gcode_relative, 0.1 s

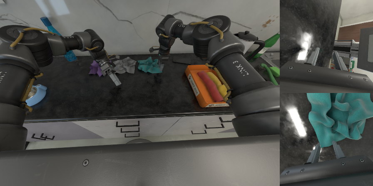R 679 -192 35, 0 0 -100, 100 -1 0, 41. L 497 109 80, -63 -50 -59, -68 0 73, 46. Base. Head -3 56. Camera 122 -4 521, 56 -3 -83, -5 -100 0

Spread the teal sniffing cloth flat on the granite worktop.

T1 G91 G1 X0.3 Y0.4 Z-3.7
